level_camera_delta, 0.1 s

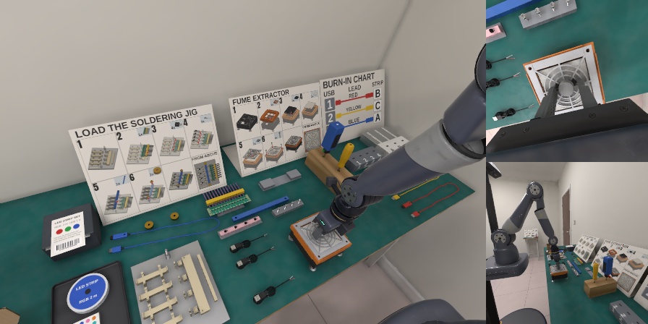R 286 617 378, -6 99 12, 89 -1 46, 41. Base. Camera 701, 6 69 73, 100 -8 0

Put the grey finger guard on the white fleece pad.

R499495502500500500501 B500500500
